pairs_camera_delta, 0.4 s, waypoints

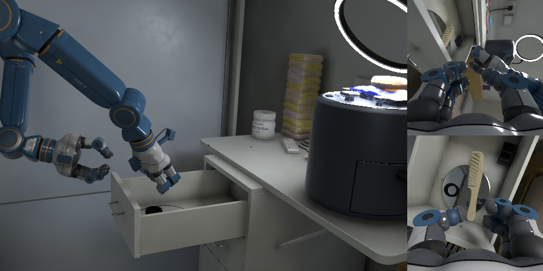R -110 111 1010, 25 78 57, 67 28 -69, 24, tips 0 -23 106, 15 23 108, -15 23 108. L -253 65 1011, 96 22 17, 26 -94 -22, 20, tips 0 22 116, 15 -21 117, -15 -20 117. Camera 516, 5 -97 -25

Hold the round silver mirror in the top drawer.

R: position x=+10 y=+10 z=+26 rotation rx=-4.3 ry=+1.7 rz=+3.7 grip=+2 thumb thumb_x=+0 thumb_y=-2 thumb_z=+2 index index_x=+0 index_y=+1 index_z=+1 middle middle_x=+0 middle_y=+1 middle_z=+1 | L: position x=+0 y=+0 z=-1 rotation rx=+0.1 ry=+0.0 rz=+0.0 grip=+1 thumb thumb_x=+0 thumb_y=+0 thumb_z=+0 index index_x=+0 index_y=-1 index_z=+0 middle middle_x=+0 middle_y=+0 middle_z=+0
